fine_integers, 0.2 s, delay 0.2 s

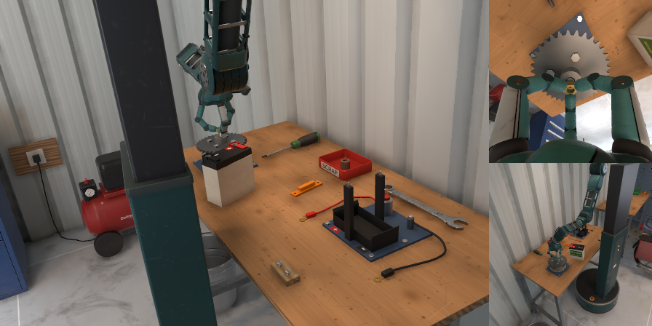R 97 449 108, 0 0 -100, -80 -60 1, 15, tips 0 -16 135, 14 8 135, -13 8 135. Base. Camera -140 -801 573, 21 89 -41, 95 -28 -11
9710,44898,10775,28009,-14104,-31,1452,0,-1572,13484,1369,791,13501,-1312,758,13530,0,0,0

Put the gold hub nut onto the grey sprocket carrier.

9708,44953,9575,28070,-14231,65,54,0,-1245,13220,867,289,13102,-811,257,13130,-2,0,-2
